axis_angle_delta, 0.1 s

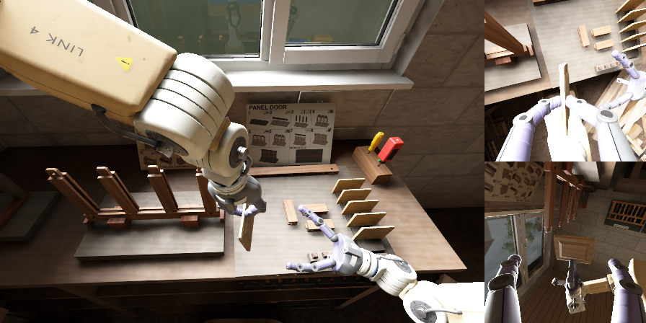R 315 -142 268, 32 93 18, -93 35 -11, 126, tips 0 -75 147, 0 74 147. L 327 -9 363, 16 -17 -97, -16 -98 14, 1, tips 0 7 145, 0 -10 146. Base. Head 0 46. Camera 95 -3 762, 69 0 -72, 0 -100 0

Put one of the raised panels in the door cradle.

right position: -0.3 3.9 1.7; rotation: 0.21 -0.40 0.89 7.3; index: 0.0 0.0 0.0
left position: -0.6 -1.4 -0.5; rotation: -0.09 -0.18 -0.98 5.1; gripper: 0.0; thumb: 0.0 -2.9 -1.9; index: 0.0 4.4 -3.4
base: 0.0 0.0 0.0
